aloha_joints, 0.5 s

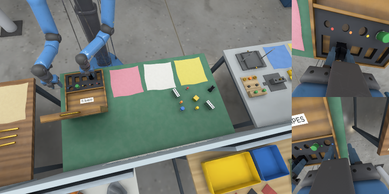R joints 8 12 99 0 -111 -9, 501 -276 117, 0 -1 -100, 2 -100 1, 46. L joints -38 12 90 0 -101 39, 420 -47 58, 1 0 -100, 1 -100 0, 32. Torso joints 801. Base. Camera 1053 193 1166, -32 13 -94, 20 98 7
[-0.661, 0.202, 1.563, -0.007, -1.760, 0.673, 0.34, 0.140, 0.218, 1.729, -0.005, -1.943, -0.160, 0.49, 0.801, 0.000, 0.000, 0.000]

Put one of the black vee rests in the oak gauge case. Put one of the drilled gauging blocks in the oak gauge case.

[-0.663, 0.200, 1.559, -0.007, -1.754, 0.674, 0.00, 0.140, 0.217, 1.730, -0.005, -1.943, -0.160, 0.49, 0.801, 0.000, 0.000, 0.000]
